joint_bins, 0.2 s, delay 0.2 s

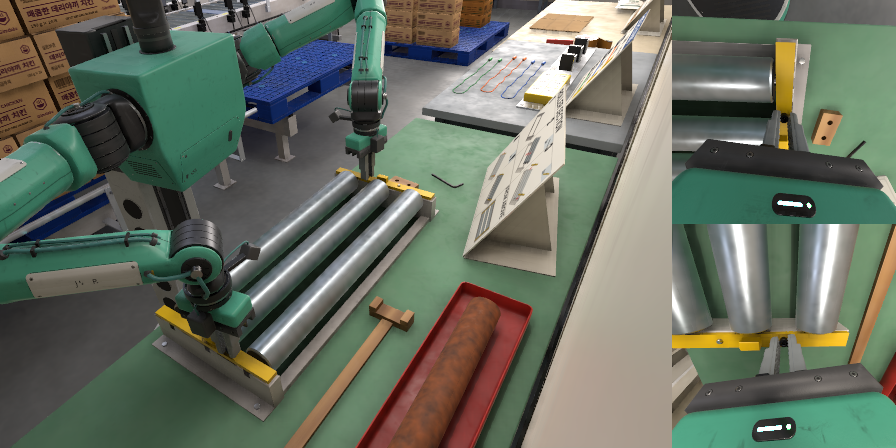R joints 98 80 -104 118 88 -84 128, 465 -434 922, 1 0 -100, 100 -1 1, 13. L joints -64 141 54 121 98 -63 -125, 482 173 922, 0 0 -100, 32 95 0, 12. Torso joints 602. Base. Camera 856 -779 1517, -36 72 -59, 91 41 -6

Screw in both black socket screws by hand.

128 128 128 129 127 128 131 0 128 128 128 128 129 128 123 0 128 128 128 128
